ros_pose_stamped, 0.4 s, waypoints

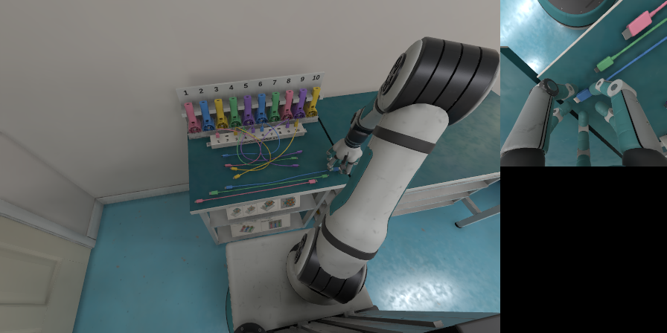R 439 -279 29, 0 1 -100, 100 -3 0, 41, tips 0 -28 147, 27 -9 147, 17 23 146, -17 23 147, -27 -9 147. Base. Head -10 56. Camera 12 173 756, 55 -10 -83, -17 -99 0
pose: {position: {x: 0.4391, y: -0.2793, z: 0.0289}, orientation: {x: -0.717, y: -0.697, z: -0.001, w: 0.003}}
gripper: {position: 0.0408}
thumb: {thumb_x: 0.0000, thumb_y: -0.0283, thumb_z: 0.1468}
index: {index_x: 0.0274, index_y: -0.0089, index_z: 0.1469}
middle: {middle_x: 0.0170, middle_y: 0.0229, middle_z: 0.1464}
ring: {ring_x: -0.0168, ring_y: 0.0229, ring_z: 0.1468}
little: {little_x: -0.0267, little_y: -0.0086, little_z: 0.1468}
base: {forward: 0.0000, left: 0.0000, turn_left: 0.000}
head: {pan: -0.172, tilt: 0.973}

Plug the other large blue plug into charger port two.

pose: {position: {x: 0.4393, y: -0.2795, z: 0.0118}, orientation: {x: -0.717, y: -0.697, z: -0.001, w: 0.002}}
gripper: {position: 0.0318}
thumb: {thumb_x: 0.0000, thumb_y: -0.0231, thumb_z: 0.1468}
index: {index_x: 0.0239, index_y: -0.0074, index_z: 0.1469}
middle: {middle_x: 0.0140, middle_y: 0.0199, middle_z: 0.1464}
ring: {ring_x: -0.0137, ring_y: 0.0188, ring_z: 0.1467}
little: {little_x: -0.0217, little_y: -0.0066, little_z: 0.1468}
base: {forward: 0.0000, left: -0.0001, turn_left: 0.000}
